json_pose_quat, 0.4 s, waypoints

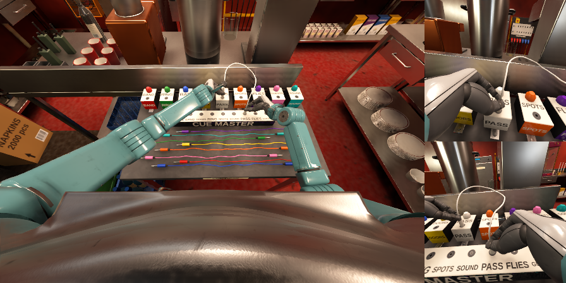R 550 -170 87, 25 67 -70, 94 -33 2, 0, tips 18 38 125, 16 54 126, 7 45 64. L 640 -48 106, 32 -64 -70, -90 -43 -1, 0, tips 17 -36 124, 16 -54 126, 7 -44 68. Base. Head 0 62. Camera 89 1 612, 47 0 -88, 0 -100 0
{"right": {"position": [0.550, -0.170, 0.087], "rotation": [0.219, -0.749, -0.537, -0.321], "gripper": 0.000, "thumb": [0.018, 0.038, 0.125], "index": [0.016, 0.054, 0.126], "middle": [0.007, 0.045, 0.064]}, "left": {"position": [0.640, -0.048, 0.106], "rotation": [0.204, 0.778, -0.492, 0.333], "gripper": 0.000, "thumb": [0.017, -0.036, 0.124], "index": [0.016, -0.054, 0.126], "middle": [0.007, -0.044, 0.068]}, "base": [0.000, 0.000, 0.000], "head": [-0.001, 1.084]}

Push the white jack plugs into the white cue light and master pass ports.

{"right": {"position": [0.545, -0.182, 0.100], "rotation": [0.222, -0.753, -0.537, -0.310], "gripper": 0.011, "thumb": [0.015, 0.027, 0.124], "index": [0.015, 0.067, 0.125], "middle": [0.007, 0.044, 0.072]}, "left": {"position": [0.634, -0.038, 0.119], "rotation": [0.204, 0.783, -0.490, 0.324], "gripper": 0.001, "thumb": [0.017, -0.034, 0.124], "index": [0.016, -0.057, 0.126]}, "head": [-0.001, 1.081]}
